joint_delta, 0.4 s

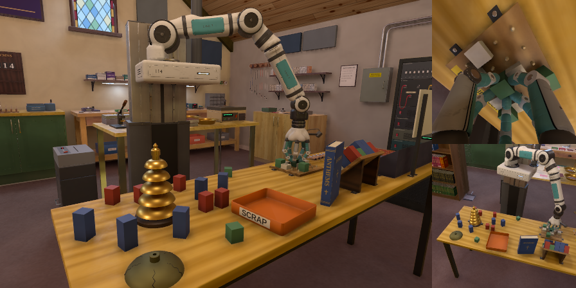R joints -67 73 76 2 30 143, 286 549 762, -2 1 -100, 21 -98 -2, 30, tips 0 -26 146, 22 -5 146, 7 20 144, -8 20 144, -24 -6 146. Torso joints 813. Camera 1189 -280 1055, -89 41 -19, 42 91 2

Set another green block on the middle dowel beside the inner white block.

R506457540500504494503t500499499i503499499m503502500r498502500l499499499
